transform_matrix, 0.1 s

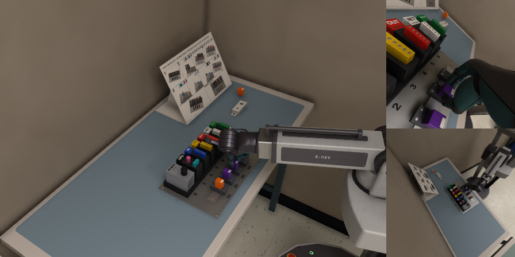R 532 -102 67, 1 1 -100, -32 -95 -1, 26, tips 15 28 122, 24 68 123, 7 68 122, -8 29 65, -17 30 57. Base. Camera 448 968 1142, 18 -74 -65, -97 -24 1
matrix: 0.949 -0.315 0.005 0.532 -0.315 -0.949 0.007 -0.102 0.003 -0.008 -1.000 0.067; gripper: 0.026; thumb: 0.015 0.028 0.122; index: 0.024 0.068 0.123; middle: 0.007 0.068 0.122; ring: -0.008 0.029 0.065; little: -0.017 0.030 0.057
base: 0.000 0.000 0.000

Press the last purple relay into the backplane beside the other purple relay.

gripper: 0.037; thumb: 0.015 0.022 0.122; index: 0.024 0.074 0.123; middle: 0.007 0.072 0.122; ring: -0.009 0.030 0.070; little: -0.017 0.031 0.067
